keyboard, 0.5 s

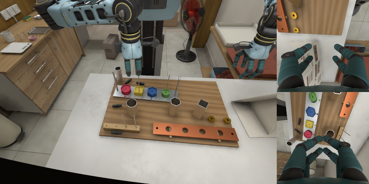R -34 355 405, -1 100 -1, 11 -1 -99, 0, tips 19 -9 131, 19 8 131, -19 7 130, -19 -8 130. L 433 413 458, 0 100 0, 6 0 100, 55, tips 18 36 130, 19 -36 131, -19 -36 131, -19 36 131. Base. Camera 608, -3 76 65, 100 4 0

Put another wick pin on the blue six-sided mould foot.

R> d49 f51 w57
